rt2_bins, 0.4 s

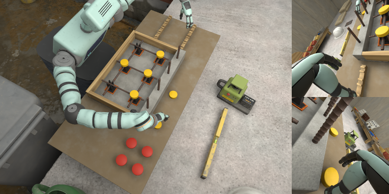R 715 -231 238, 0 0 -100, 49 87 0, 66, tips 13 0 105, 18 79 106, 4 79 105. L 587 345 363, 0 0 -100, -82 57 0, 66, tips 13 0 105, 18 -79 105, 3 -79 105. Base. Camera 843 -592 1217, -22 41 -88, 88 48 0

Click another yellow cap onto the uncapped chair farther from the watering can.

0 128 128 112 130 129 126 86 128 133 128 128 125 128 128 123 128 128 128 128 128 128 128 46 128 128 128 128 128 128 128 128 128 128 128 128
